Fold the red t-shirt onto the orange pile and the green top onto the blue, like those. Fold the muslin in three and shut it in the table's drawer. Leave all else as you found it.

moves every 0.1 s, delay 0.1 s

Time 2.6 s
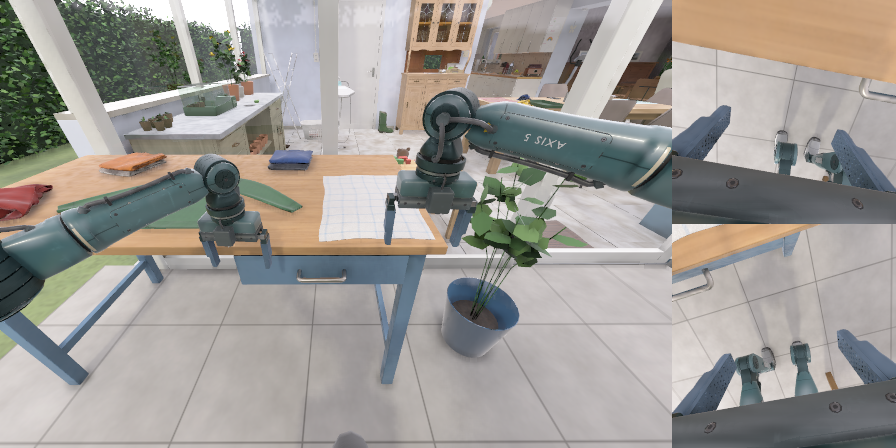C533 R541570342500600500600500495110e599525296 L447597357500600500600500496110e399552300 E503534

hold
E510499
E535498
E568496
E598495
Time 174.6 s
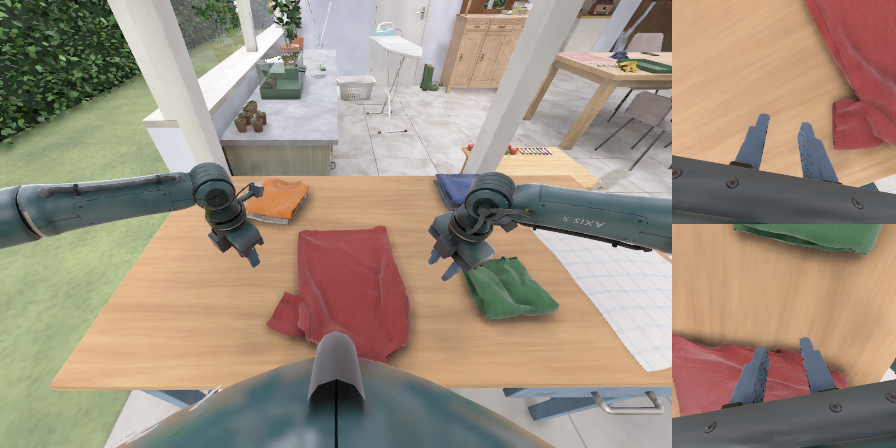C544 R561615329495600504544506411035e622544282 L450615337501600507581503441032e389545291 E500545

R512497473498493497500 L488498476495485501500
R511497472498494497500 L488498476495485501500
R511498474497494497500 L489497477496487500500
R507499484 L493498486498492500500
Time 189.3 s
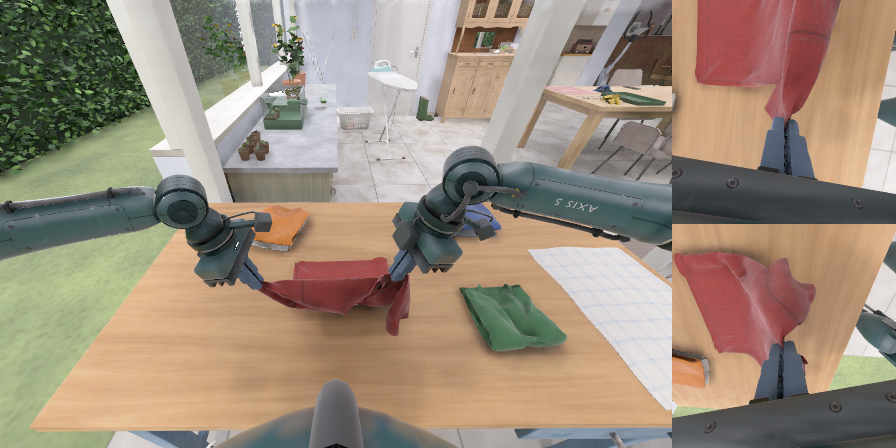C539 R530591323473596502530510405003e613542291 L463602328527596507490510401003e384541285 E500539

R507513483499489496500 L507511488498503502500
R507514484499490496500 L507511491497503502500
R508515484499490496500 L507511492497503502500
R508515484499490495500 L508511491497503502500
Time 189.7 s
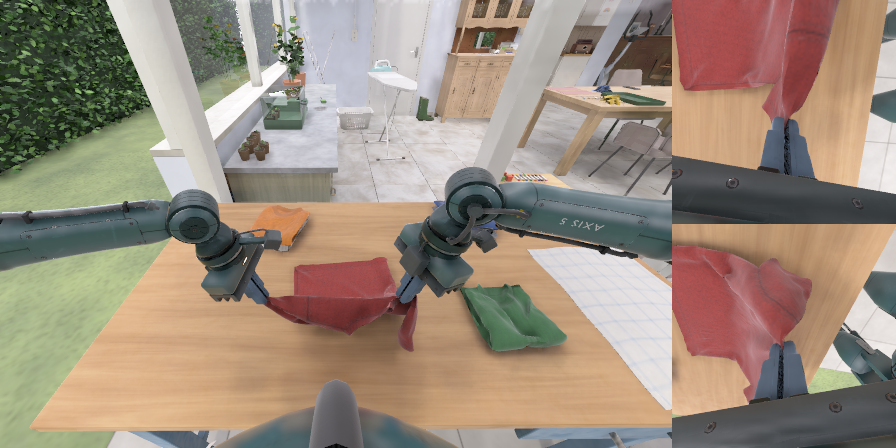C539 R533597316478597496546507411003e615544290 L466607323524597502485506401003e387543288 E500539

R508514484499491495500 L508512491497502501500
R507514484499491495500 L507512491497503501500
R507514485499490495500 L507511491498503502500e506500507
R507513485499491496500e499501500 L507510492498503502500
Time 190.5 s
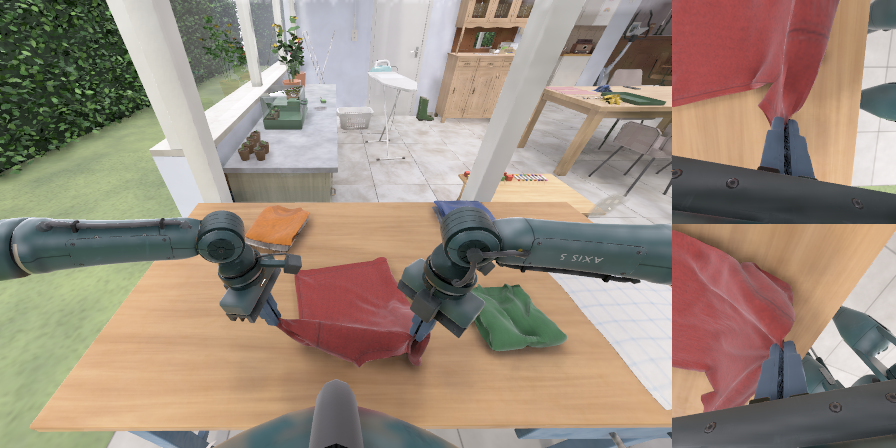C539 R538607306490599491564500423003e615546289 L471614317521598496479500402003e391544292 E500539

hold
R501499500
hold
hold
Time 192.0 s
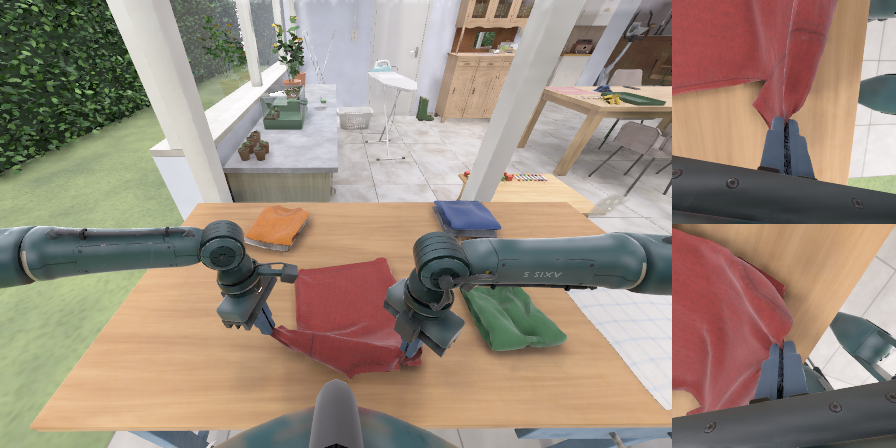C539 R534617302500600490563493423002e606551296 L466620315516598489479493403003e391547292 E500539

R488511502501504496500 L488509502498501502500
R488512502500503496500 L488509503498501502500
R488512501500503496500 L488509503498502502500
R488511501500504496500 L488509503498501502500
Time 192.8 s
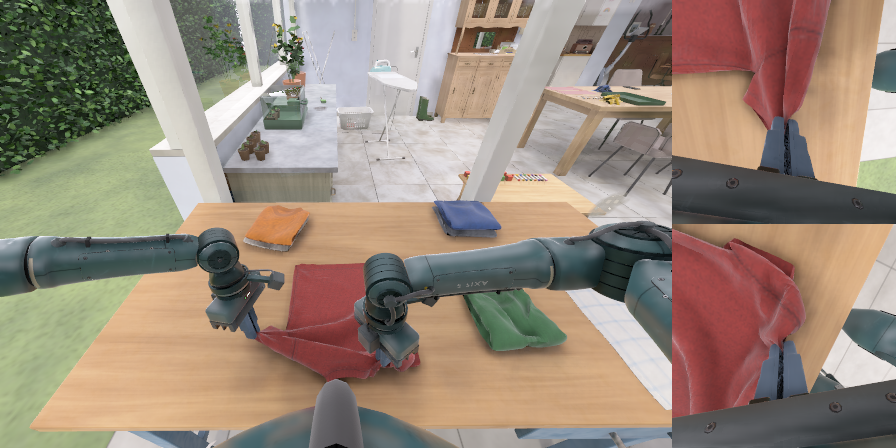C539 R524627304511599490553486416002e590557305 L456628317510598483476486404003e390550290 E500539

R489510507500506498500 L490509509499502501500
R488510507500505497500 L490508509499502502500
R488510507500505497500 L490509509
R489509507500505498500 L490509509500502501500
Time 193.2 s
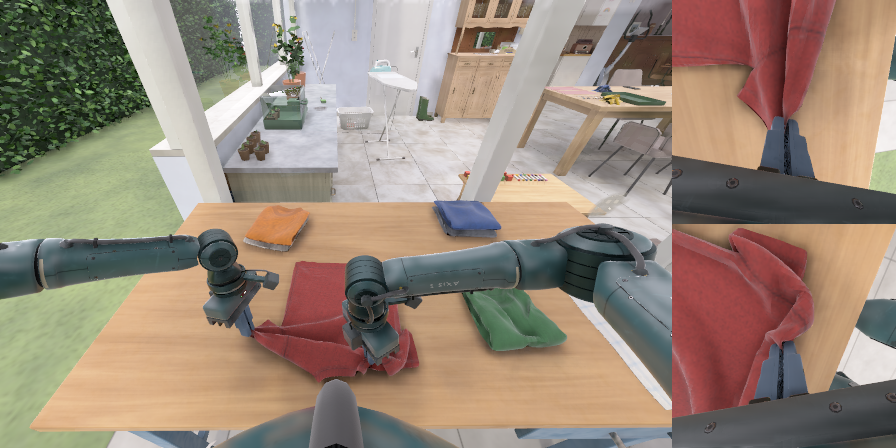C539 R519631307514598489546484413002e583560307 L452632321508598481473484405003e391551291 E500539

R489509507500506498500 L490509509500502501500
R489509507501505498500 L490509509499502502500
R493506504501503499500 L494506506
hold
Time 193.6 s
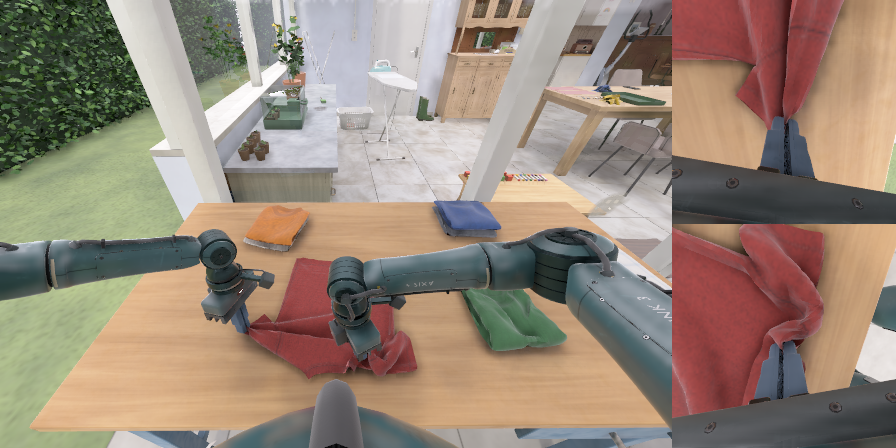C539 R514635309516598489539483409002e577562308 L447636325505598480471482406003e392552292 E500539

L500499500
hold
R500500501
hold
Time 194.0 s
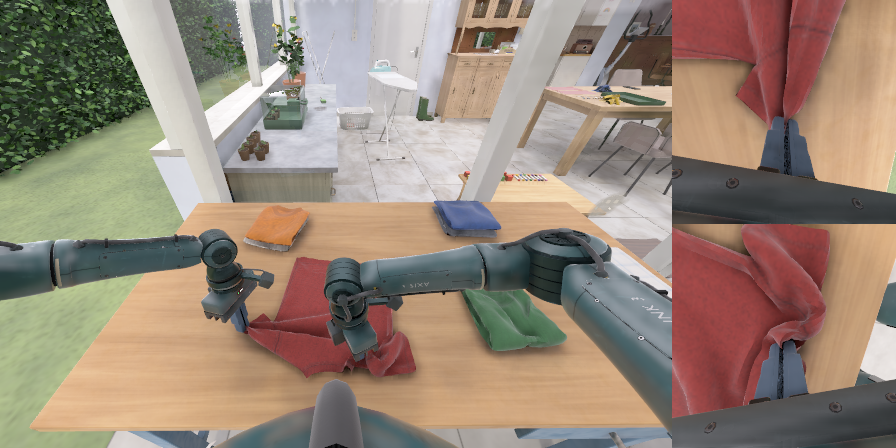C539 R514635310516598489538483409002e577562308 L447636325505598480471483406003e392552292 E500539

R500499500499500499512
hold
R500496500500500500524
R500492500
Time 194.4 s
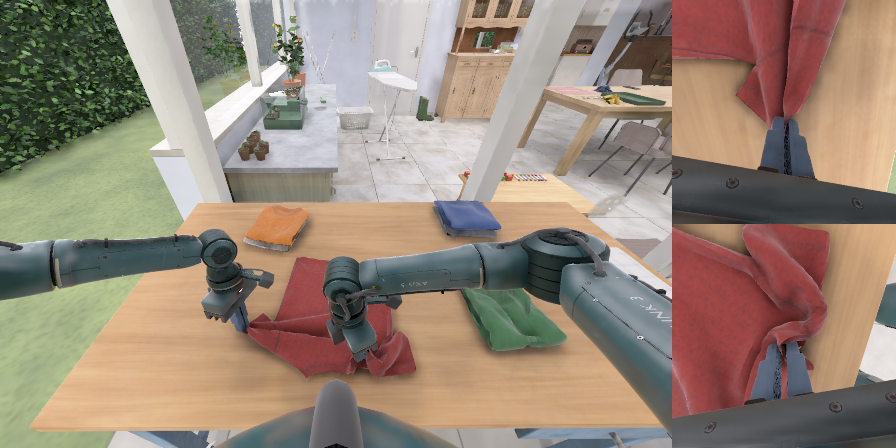C539 R514635310517598488538482409017e577562308 L447636325505598480471483406003e392552292 E500539

R502487500500500500510
R505482500
R508479500500500500503
R509478499
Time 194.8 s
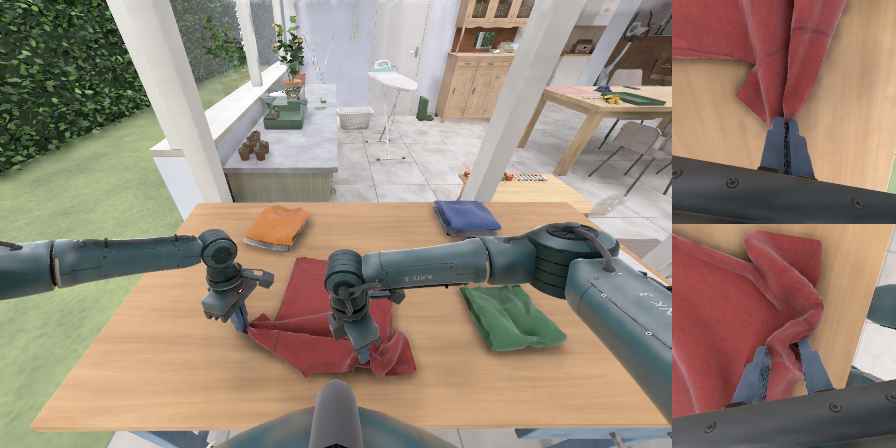C539 R515628310516598488538483409034e580558308 L447636325505598480471483406003e392552292 E500539

R515483499501502501500
R527490499502504502500
R535496499502506503500
R537497498503506503500
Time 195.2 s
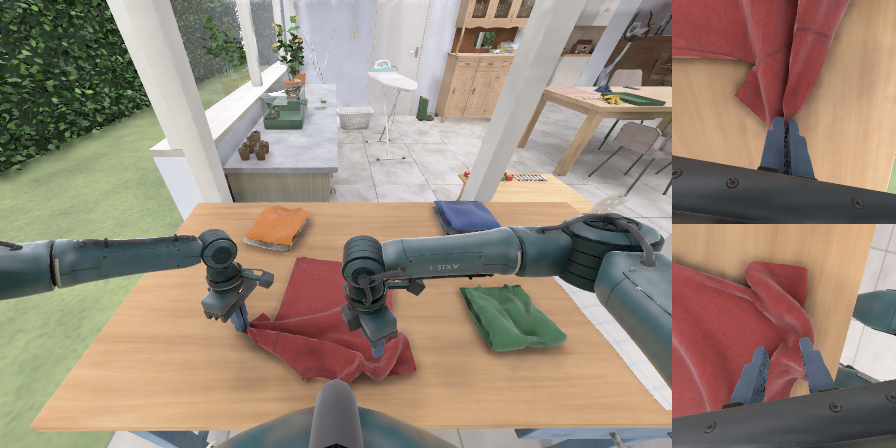C539 R524622309514599490535486407034e592555304 L447636325505598480471483406003e392552292 E500539

R537497498503506503500e539491479
R537497498503506503500
R537498499503506503500
R537498499503506503500
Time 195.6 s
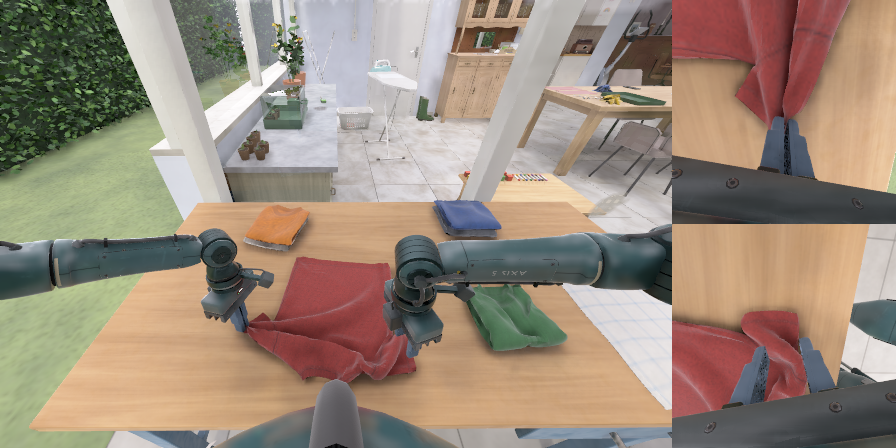C539 R540620308508599494527492404034e610551293 L447636325505598480471483406003e392552292 E500539

R537498498503506503500
R537497498503505503500
R538497498503505503500
R537497499503506503500
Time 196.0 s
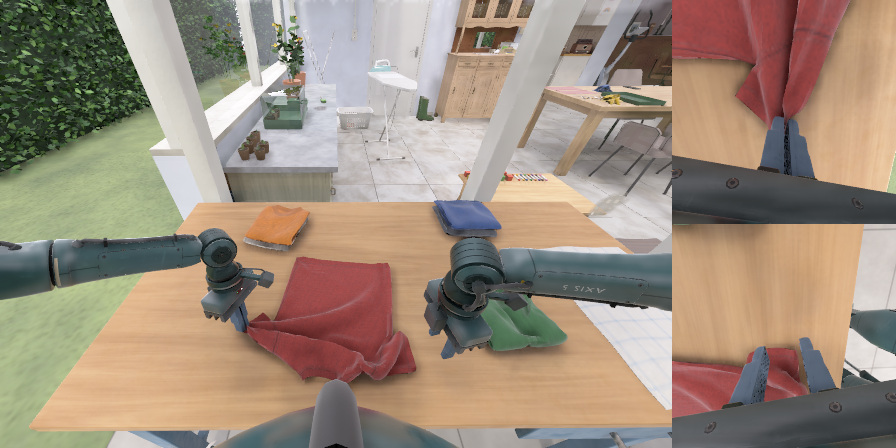C539 R556619308502600498519497402034e624548277 L447636325505598480471483406003e392552292 E500539

R529498499502505502500
R514499499
hold
hold
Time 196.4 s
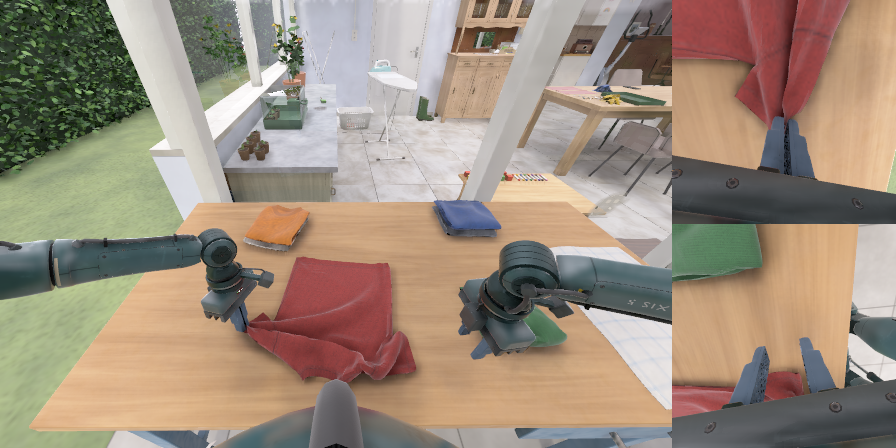C539 R566619307500600500514500401034e629547269 L447636325505598480471483406003e392552292 E500539

hold
R486506498500500501500
R473511496500500503500
R467514494499500504500e488507521
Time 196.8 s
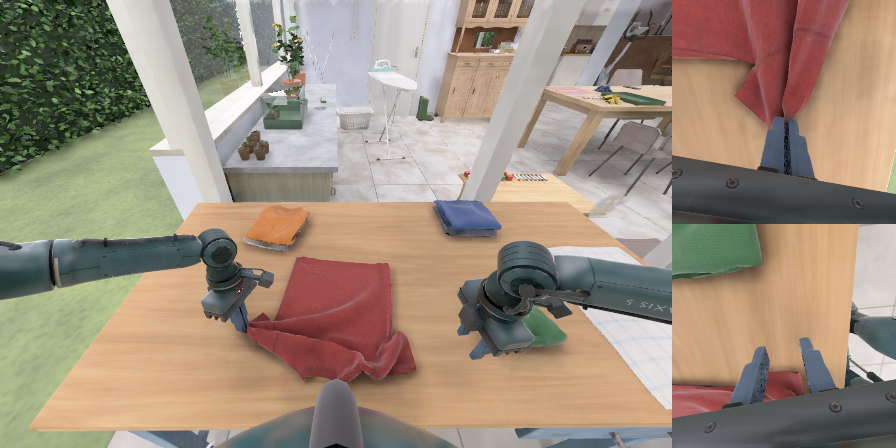C539 R562620307499600500514500401034e626549273 L447636325505598480471483406003e391552292 E500539

R468514493499500504500
R468513494500499504500
R469513494500499504500
R476514497
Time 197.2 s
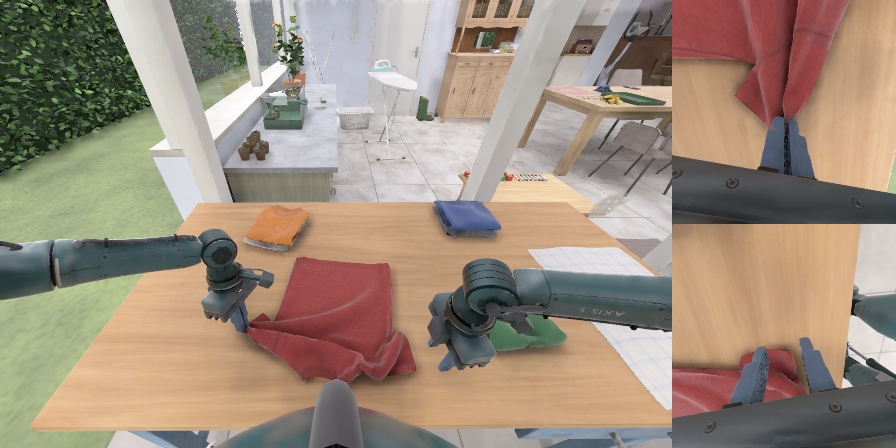C539 R548626304493600499515501401034e620554282 L447636325505598480471483406003e392552292 E500539

R482514499
R485514500
R487514501
R492512501
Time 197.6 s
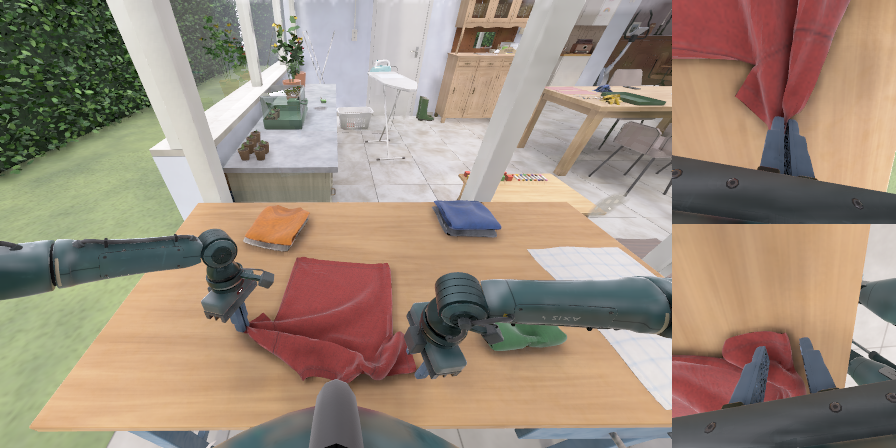C539 R540633303492600499515500401034e614559287 L447636325505598480471483406003e392552292 E500539

R497510500
R500509500
R501509500
R500509500
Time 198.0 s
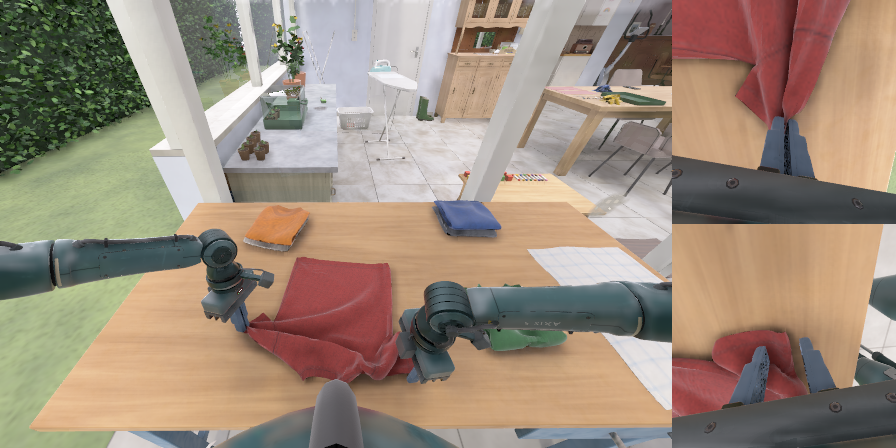C539 R539637304492600499514501401034e613561287 L447636325505598480471483406003e392552292 E500539

R500508500
R500505500
hold
hold
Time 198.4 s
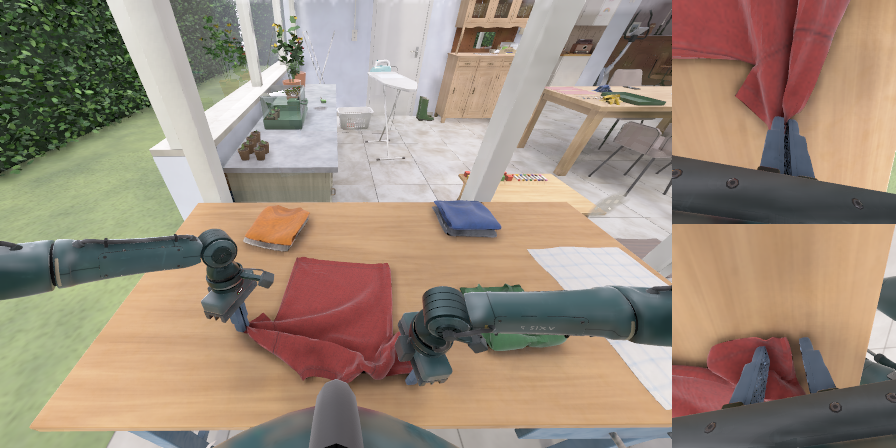C539 R539640304492600500515501401034e613562287 L447636325505598480471483406003e392552292 E500539

hold
R500502501499500500493
R500502502499500500486
R500502503
R500502502499500500490
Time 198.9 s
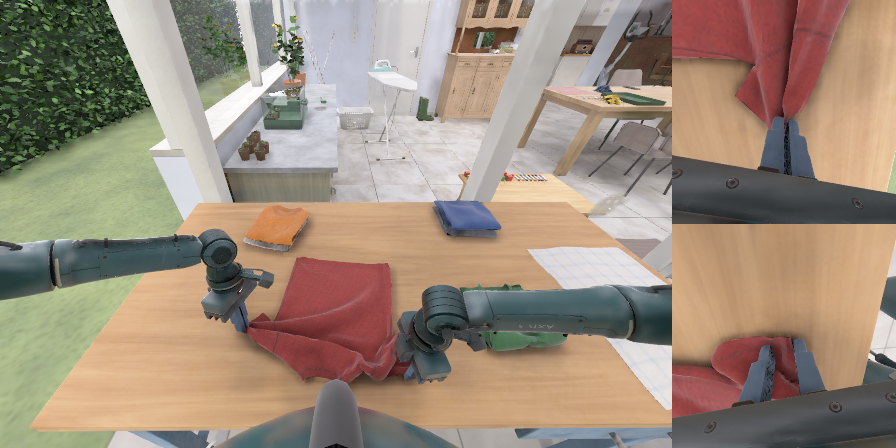C539 R539639305492600499515501401020e612562288 L447636325505598480471483406003e392552292 E500539

R500502502
R500502501499500500496
R500502502
R500502502500500500495
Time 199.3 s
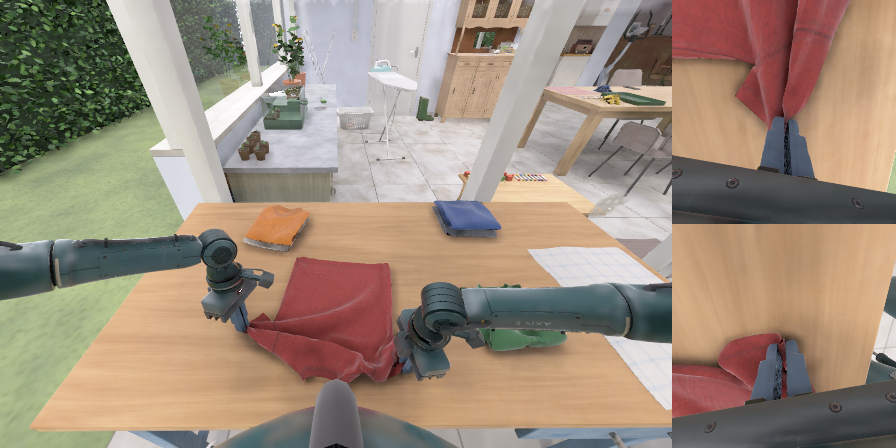C539 R539639306492600499515500401007e612562288 L447636325505598480471483406003e392552292 E500539

R500502503
R500502503
hold
hold
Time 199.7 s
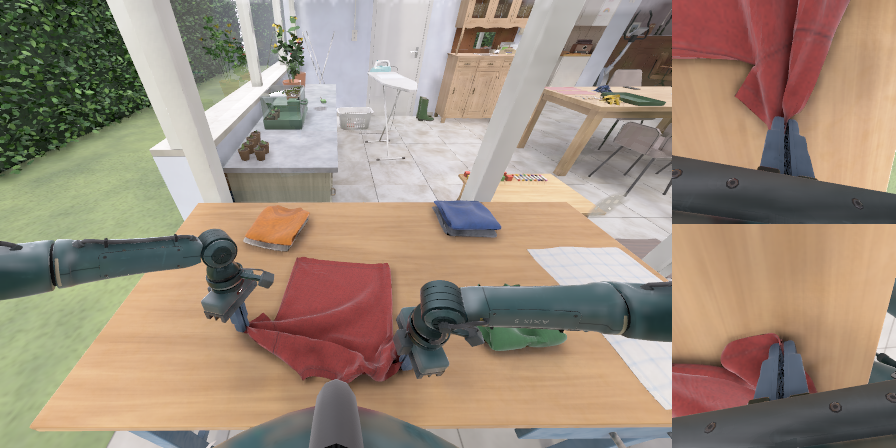C539 R539639307492600499514500401003e612562288 L447636325505598480471483406003e392552292 E500539

hold
R504500502500498500500 L501500499501502500500
R508498503500497500500 L501499499503503500500
R510496503500496500500 L501499499504503500500
R510494503500495499500 L502499499504503500500
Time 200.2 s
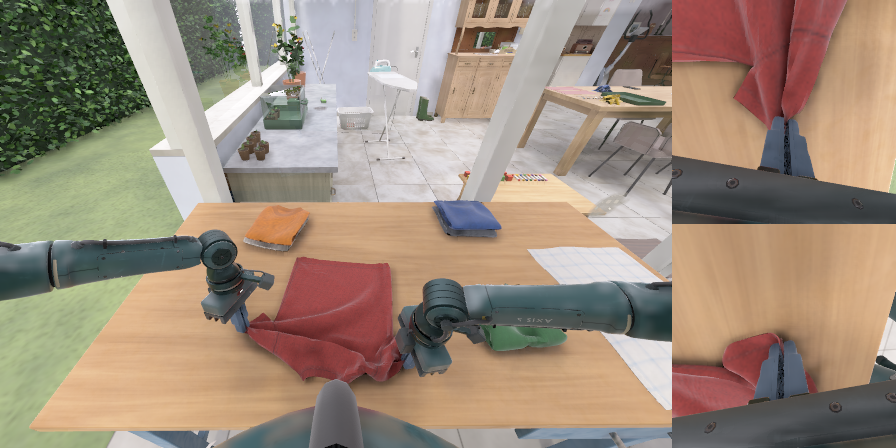C539 R541639307492600499517500402003e614560287 L447636325505598483468485406003e391552291 E500539

R510493503500495499500 L502499499503503500500
R510494503500496499500 L502499499503503500500
R510495503500496500500 L502499498504503499500
R510495503500496500500 L502499498504503499500
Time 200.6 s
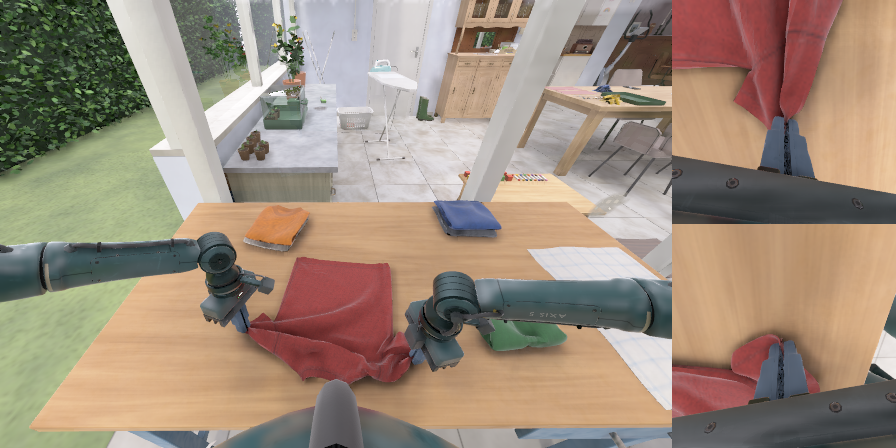C539 R545636308493600498524500403003e616558285 L448635324504599488464490407003e390551290 E500539

R510497505500495499500 L502500495503503500500
R510500506500495499500 L504501491503502499500
R510502506500495500500e503494498 L506502490503501499500e497498498
R510502506500495500500 L506502489502501499500
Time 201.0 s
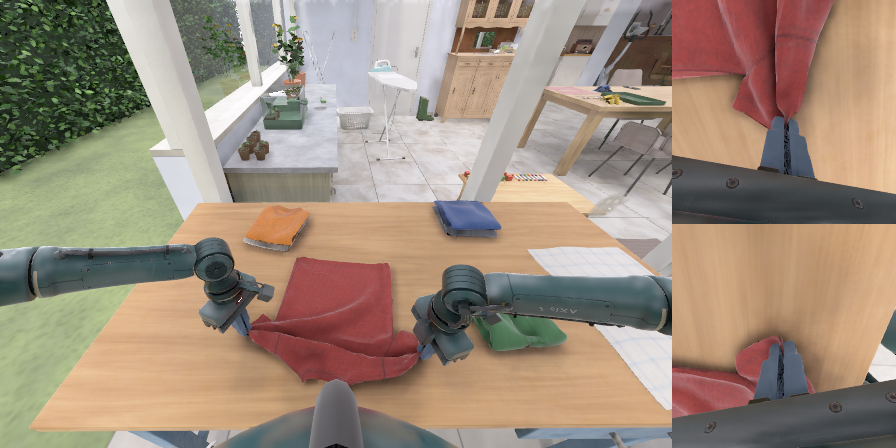C539 R549635310494600498531500405003e618556283 L450635321505600493461496408003e388551288 E500539

R511501507500496500500 L506501490502502498500
R510501506500496500500 L504501491503502498500
L503501494
hold
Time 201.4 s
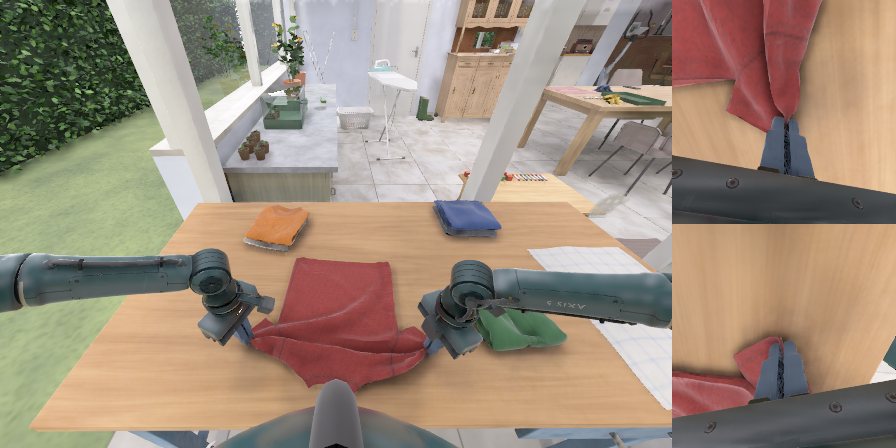C539 R554636313493600498537500407003e619554282 L452636317507600497459500409003e387551287 E500539

hold
hold
R500501497498500499500 L500500497498500501500
R500501493496500498500 L500501493497500502500
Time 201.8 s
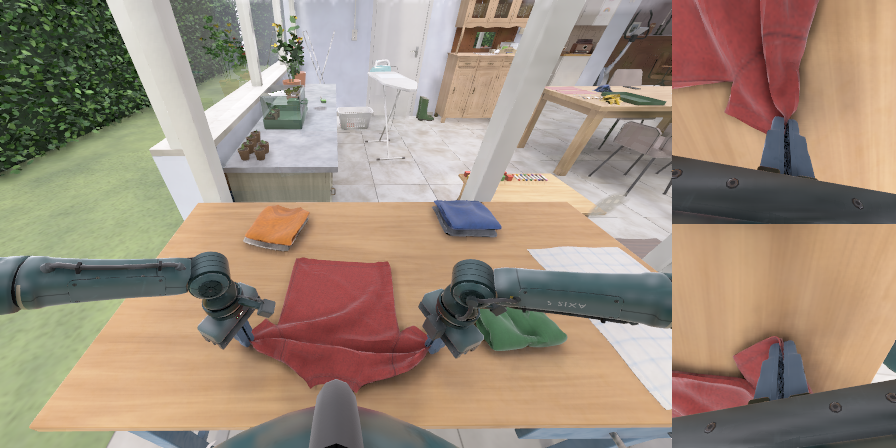C539 R554636313494600497537500407003e619554283 L452636317507600497459500409003e387551287 E500539

R500501492496499498500 L500501492496500502500
R500501492496499499500 L500501491495500502500
R500501492495500499500 L500501492496500502500
R500501491495500498500 L500501491496500502500
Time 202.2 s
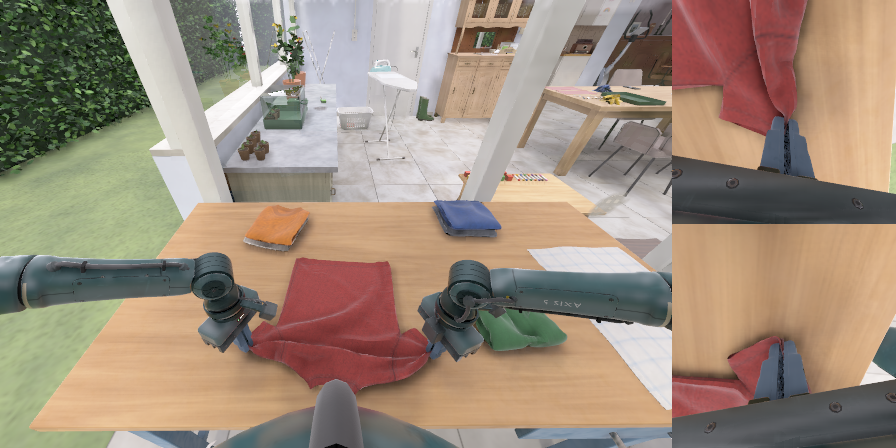C539 R554636310496600491537493407003e618555284 L452636313504599490459493409003e389552289 E500539

R499501492496500498500 L501501491496500502500
R499501492496500498500 L501501492496501502500
R500501495 L500500495497501501500
hold
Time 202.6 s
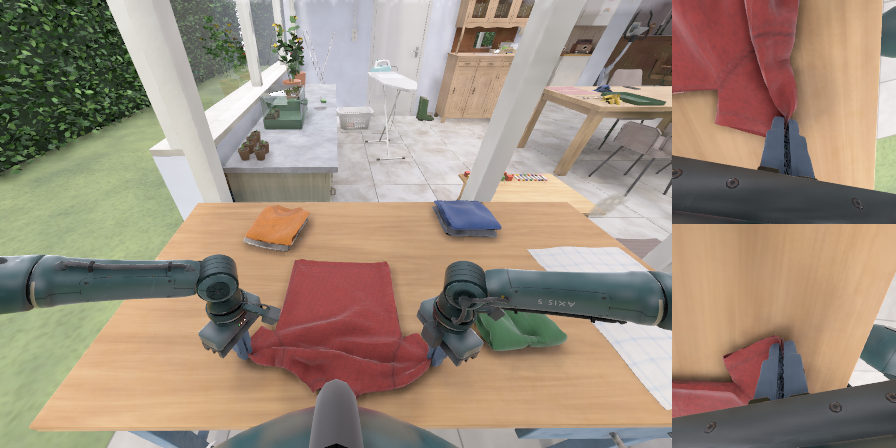C539 R553637306499599485537487408003e617555285 L453637310501599485459487410003e390552290 E500539

hold
hold
hold
R500499498500500500511 L500500498500500500511
R500498496500500500523 L500499496500500500523
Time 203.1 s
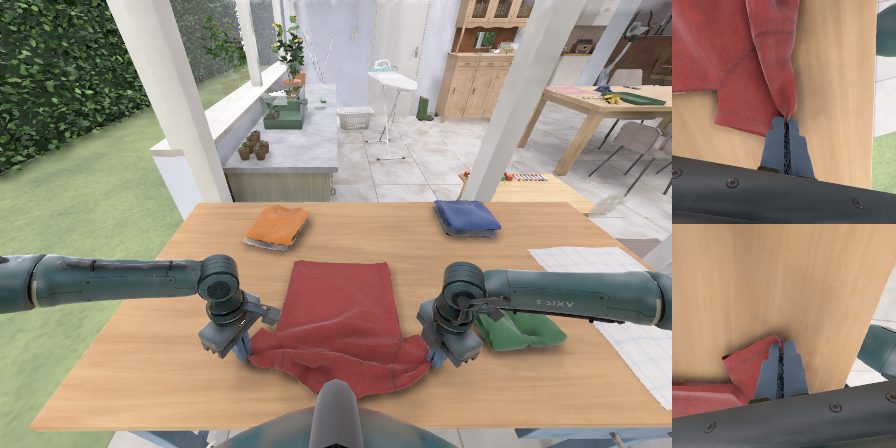C539 R553637306499599485537487408004e617555285 L452637310501599484459486410003e389552289 E500539

R500496494 L500496494
R499492494 L501492494
R495483493 L504482492
R490476492500501500495 L509476491500499500496
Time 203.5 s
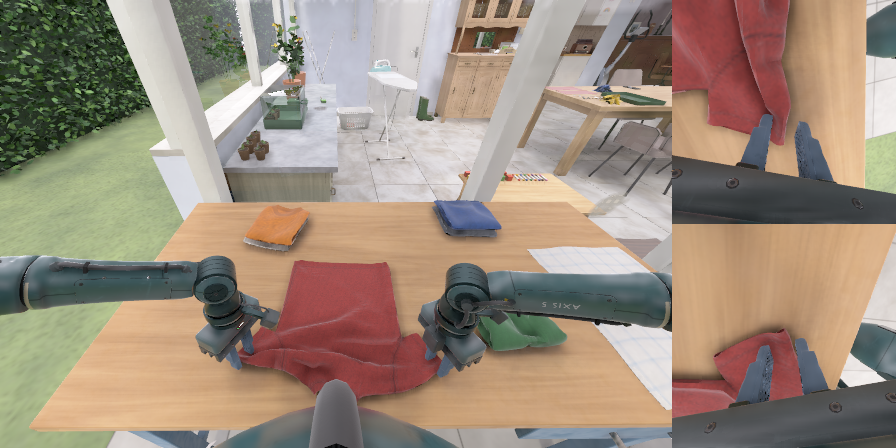C539 R553634303499599485537487408026e618554284 L453634307501599484459486410026e388551288 E500539

R480483492501504502500 L519483493501495498500
R471496492502507504491 L527496496502492497492e509500510
R468502493503509505500 L530502497503490496500
R468502494504510505496 L530502497504490495495
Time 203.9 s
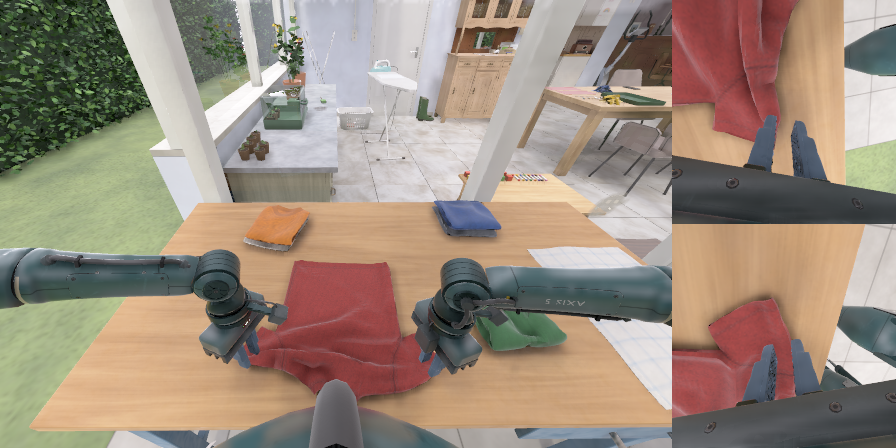C539 R543629300494599488530490405017e615555287 L462628305506599487466490406017e391550292 E500539

R467502493504510505500 L530502496503490495500
R468503493503509505496e485509512 L530502497503490495497
R468503493503509505500 L529503498504490495500
R470503494503509504500 L528503498504491495500
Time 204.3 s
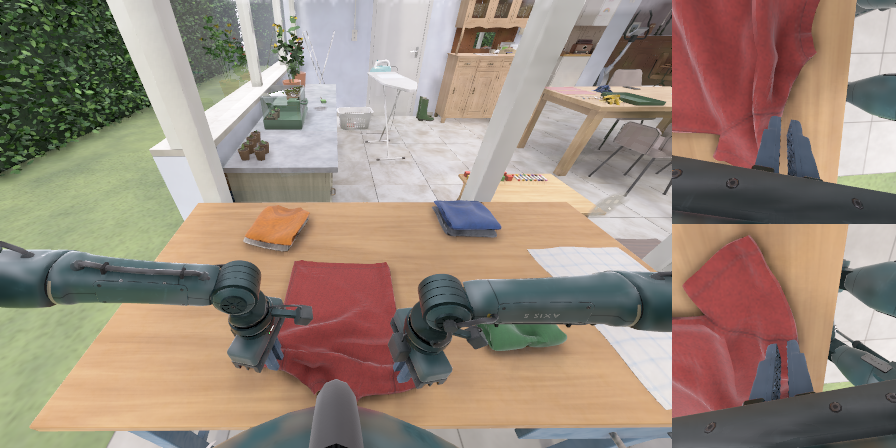C539 R529630297486599495517497401008e609560292 L475629303514599494481497402009e397555295 E500539

R479507496502506503500 L520507498502494497500
R489512499501502501500 L512512500
R493514501 L507514500
R494513501 L506514500
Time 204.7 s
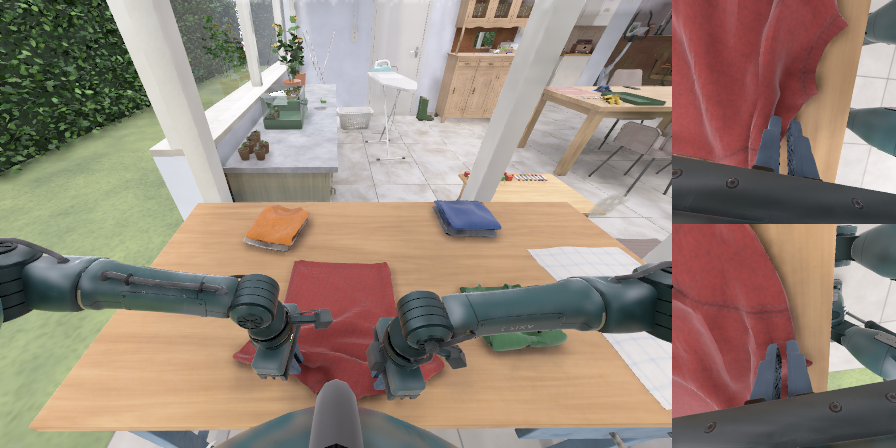C539 R521633296483599498510500400008e603564294 L483633303518598498488500401009e401559298 E500539

R496511500 L504511500
R499508500 L501508500
R500507500 L500507500e502500501
R500506500 L500507500
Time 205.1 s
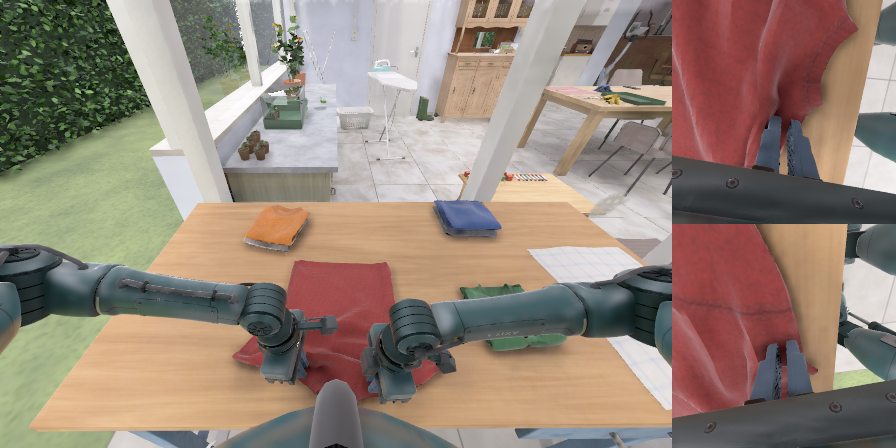C539 R520638296483598498510500400008e602567294 L484638303518598498488500401009e403561298 E500539

L500504500500500500497
R500501500
hold
L500500500500500500507
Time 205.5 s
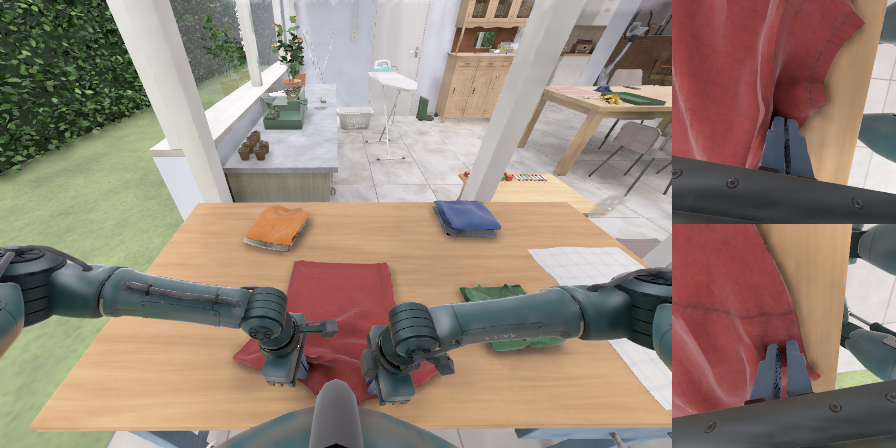C539 R520639296483598498510500401008e602567294 L484639303518598498488500401002e403561298 E500539

hold
hold
hold
R500500498 L499500497
R501500496 L498500494
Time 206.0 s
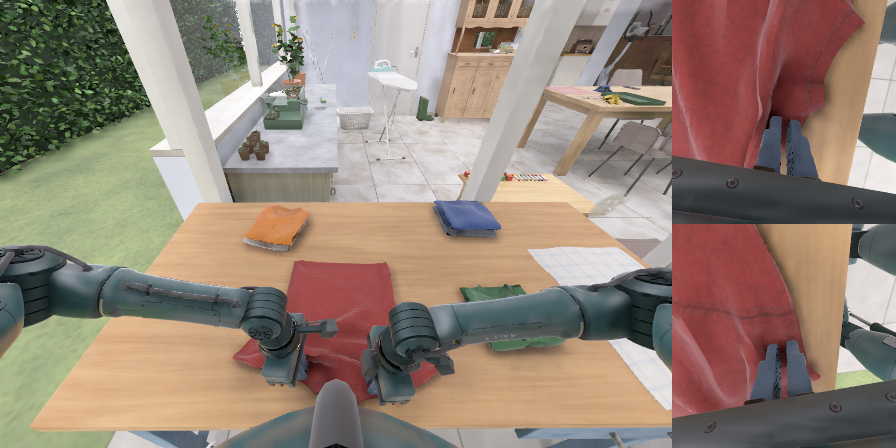C539 R520639296483598498510500401008e602567294 L484639303518598498488500401008e403561298 E500539

R501501495 L498500492
R501501495 L498500492
R501500495 L498500492
R501500495 L498500492
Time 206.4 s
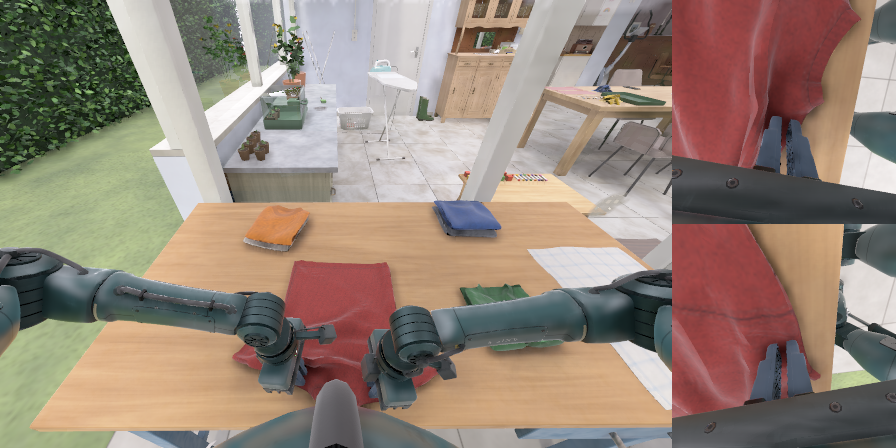C539 R520639294483598498510500401008e603568294 L483639299518598498488500401008e402562297 E500539

R500501495 L498500492
R500501495 L497500493
R500500495 L497500493
R501501495 L498500492
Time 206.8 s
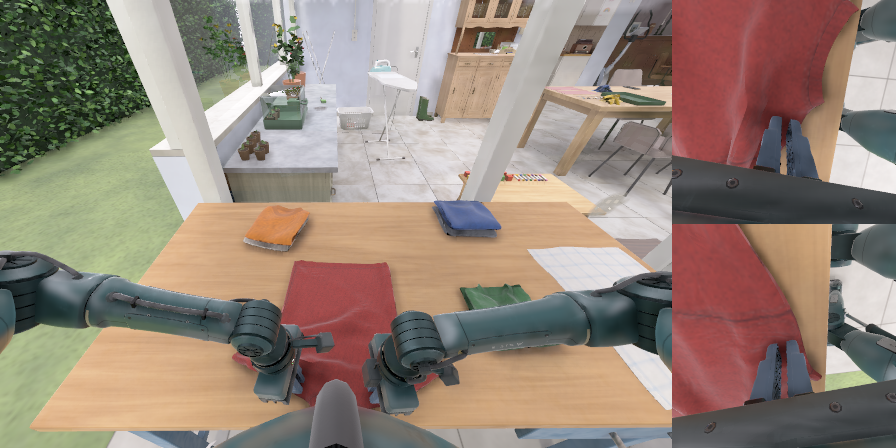C539 R520639292483599498510500401008e603568293 L482639296518598498488500401008e401562296 E500539

R501501495 L498500492
R501500495 L498500493
R500501497
R500501499 L500501499
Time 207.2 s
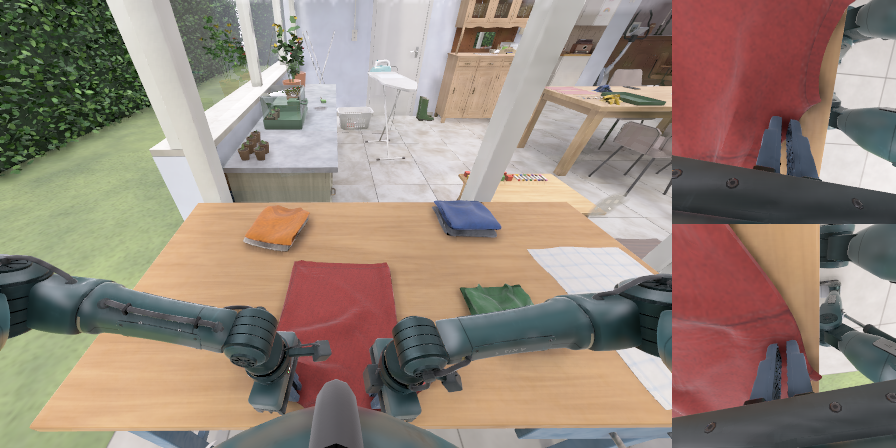C539 R521639290483598498510500401008e603569293 L481639293518598498488500401008e400563295 E500539

hold
hold
L500500497
L499499494
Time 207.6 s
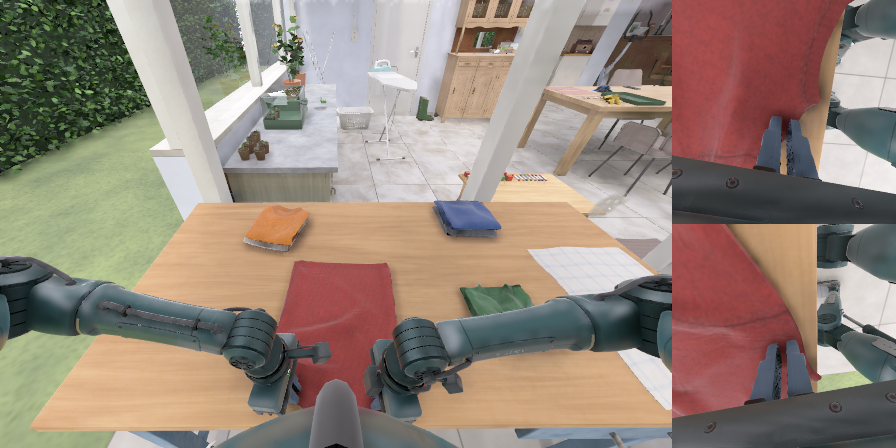C539 R521639290483598498510500401008e603569293 L481639293518598498488500401008e400563295 E500539

L498500492
L498500493
L499500496
hold
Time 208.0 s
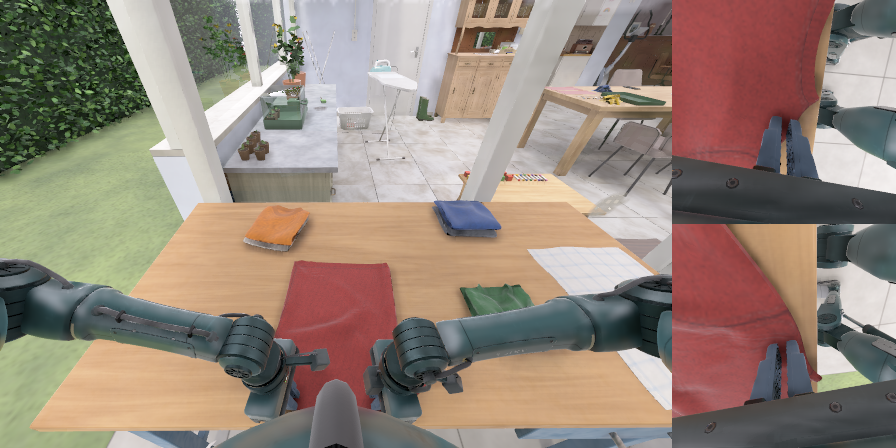C539 R521639290483598498510500401008e603569293 L481639290518598498488500401008e399563294 E500539

hold
hold
hold
R500495500 L500495500
R501490501 L499489501
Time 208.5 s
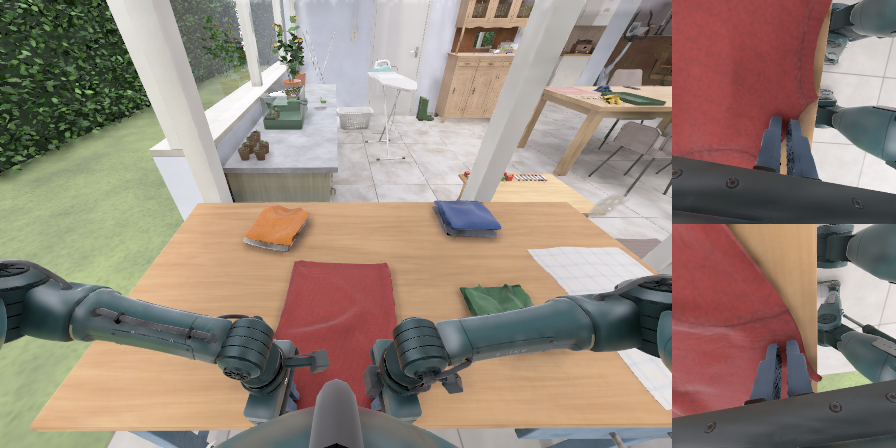C539 R521638290483599498510500401008e603568293 L481639290518598498488500401008e399563294 E500539

R501488502 L498487502
R502488502500499500503 L498487502500499500503
R506487504500495500500 L495487503500494500500
R511487507500490499505 L491487504500489501503
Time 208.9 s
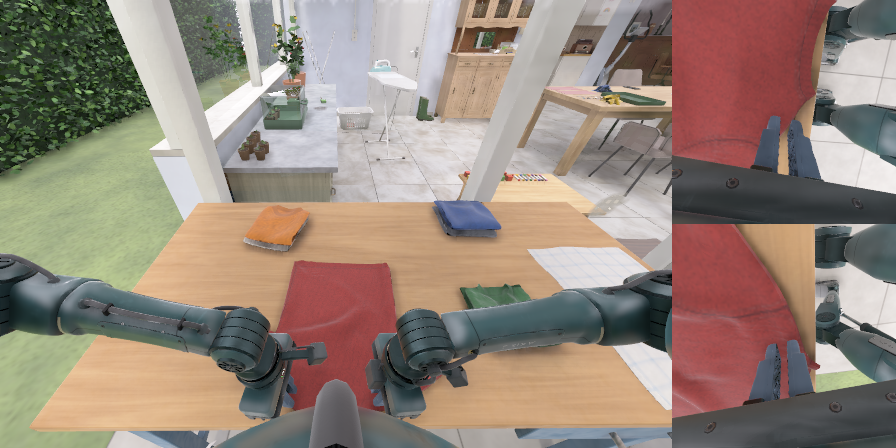C539 R522633291483599498513500401011e605565293 L479633291518598499491500400011e397560294 E500539

R513487509501487499500 L489488505499486502500
R514487510501487499503 L489488505499485501504
R514487510500487499500 L489487505500485501500
R513487509500487498503e507483499 L489487505500486501500e491490495
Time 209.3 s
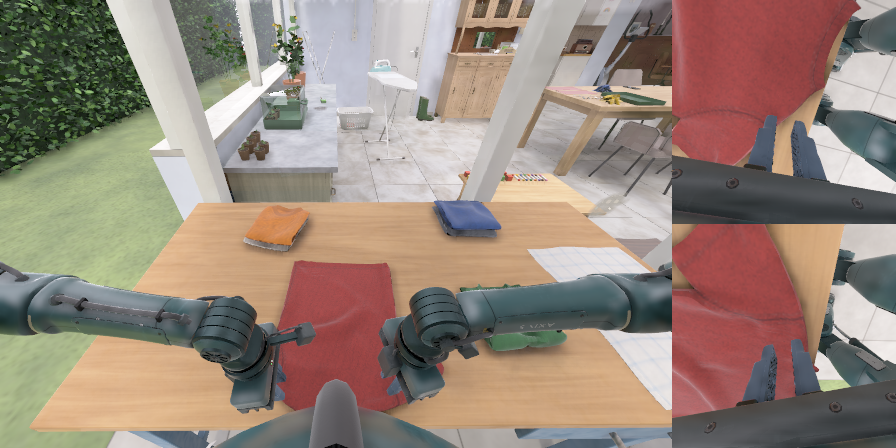C539 R528627295485599495532500405017e610558292 L474627293516599502513499401017e392557291 E500539

R513487509500488498500e507483499 L489488505500486501500
R515488511501488499500 L488488505500486502504
R519491520501487499500 L485490507499486502500
R524494529502486498503 L481492509498485502500
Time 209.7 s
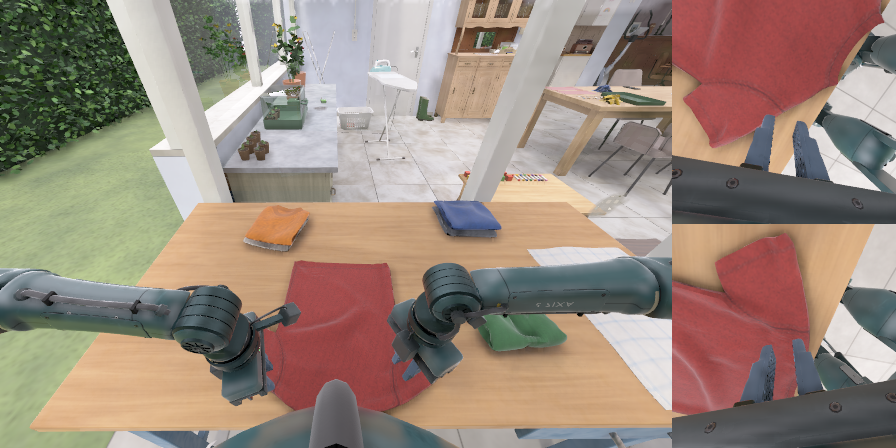C539 R535622301488599494549501413020e613552290 L469622295513599504534500406021e388554288 E500539

R526495533502485498500 L479494511498485502500
R526495533502485498500 L479494511498485502504
R526495533502485498500 L479494510498485502500
R526495534502485497504 L479494510498486502500
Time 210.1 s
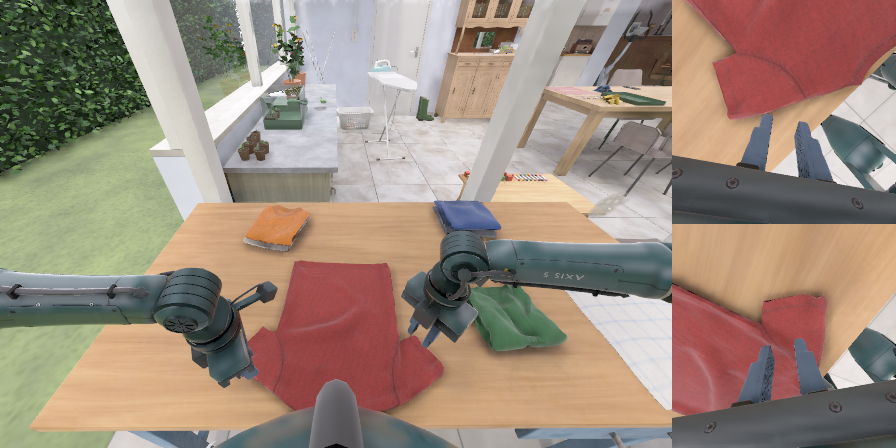C539 R546620315492599494567501426023e616548287 L460619300509599504554498416025e383551282 E500539

R526495534503485497500 L479494510498486502500
R526495534503485498500 L479494510498485503503
R526495533502485498500 L479494510499485503500
R526495533502485498503 L480493510499486502500
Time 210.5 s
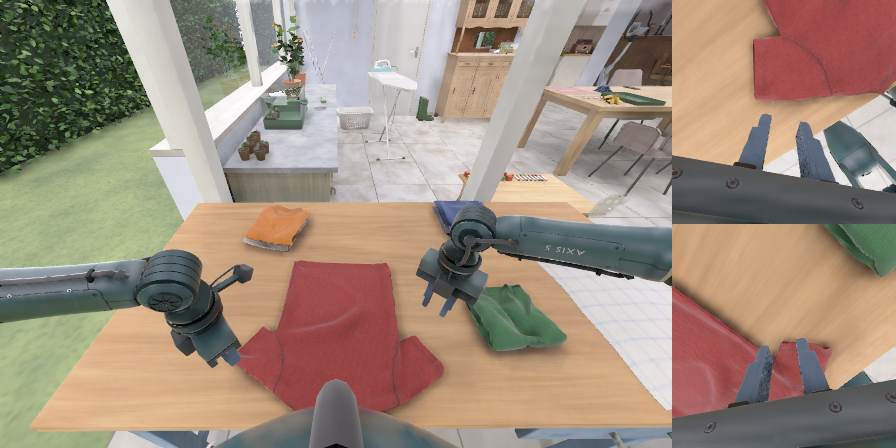C539 R558618330496600496582501443027e617546287 L451617304505600503572498430028e379548277 E500539

R525495534503485498500 L479493510498485502500
R526495534503485498500e497494504 L479494509498485502503
R526495533502485498500 L479494509498486502500
R524495531502486498500 L480494510498487502500
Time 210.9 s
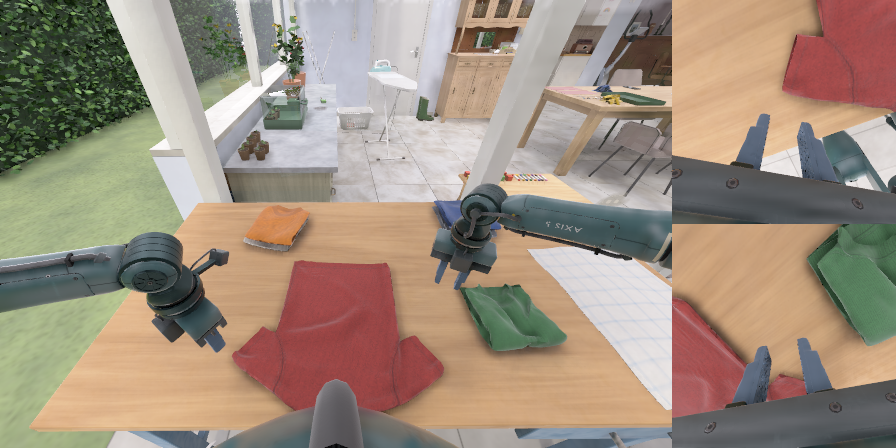C539 R569616344499600499593501463030e616544289 L441613308502600501585499448031e376546272 E500539

R514497519502491499500 L488496506499491502500
R505499507
L500500499500500500500
hold
